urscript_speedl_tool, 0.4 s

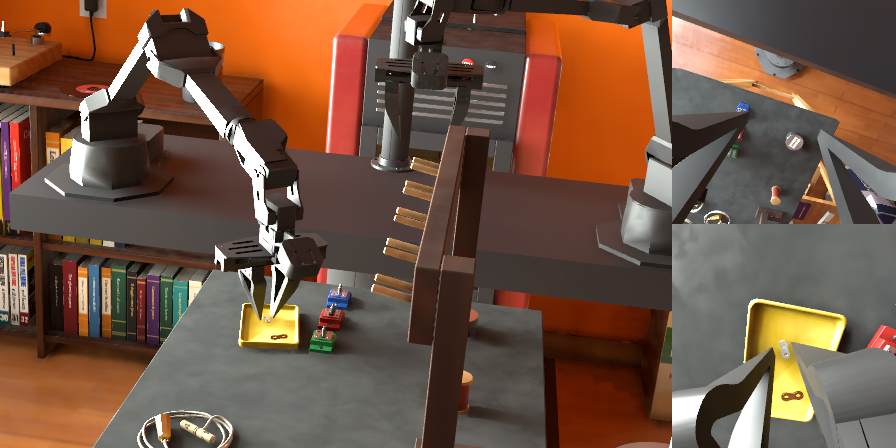R -51 670 1399, -2 100 3, 89 0 46, 17. L 156 446 1549, 2 100 6, 100 -1 -9, 66. Camera 1489, 2 36 93, 100 -7 0

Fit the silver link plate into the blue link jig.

speedl(in_tool([-0.011, 0.003, -0.004, -0.02, -0.04, 0.00]), a=5) # right
rq_move(189) # right
speedl(in_tool([0.000, 0.000, 0.000, 0.00, 0.00, 0.00]), a=5) # left
rq_move(0) # left
